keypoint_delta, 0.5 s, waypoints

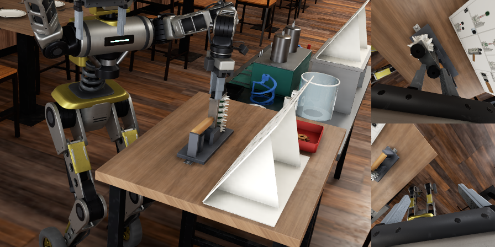R -188 376 1326, 0 100 0, -80 0 -60, 110. L 150 574 1473, 0 100 0, 33 0 -95, 33. Base. Camera 741, 4 42 91, 100 -10 0

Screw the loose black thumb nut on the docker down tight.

L500500500496500519503500481 B500500500
